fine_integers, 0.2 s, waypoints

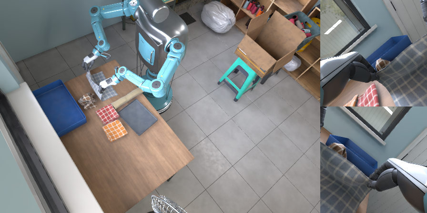R 575 -133 118, 37 7 -93, 93 -4 36, 0, tips 15 39 125, 24 48 125, 5 48 126. L 583 84 119, 36 -10 -93, -93 4 -36, 0, tips 15 -42 125, 17 -54 126, 4 -49 124. Base. Camera 932 908 1505, -39 -31 -87, -78 61 13
57520,-13302,11796,20699,20239,4697,0,1550,3940,12496,2411,4797,12498,524,4782,12567,58345,8435,11905,-19896,21200,-4804,0,1475,-4232,12521,1656,-5363,12606,382,-4863,12449,0,0,0

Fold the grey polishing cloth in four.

55219,-13318,10155,20290,19864,5349,0,1712,6243,11555,1912,3474,11865,467,4126,12196,56035,8818,10138,-19537,20743,-5394,0,1696,-6540,11568,1935,-3704,11973,460,-4412,12179,52,31,1
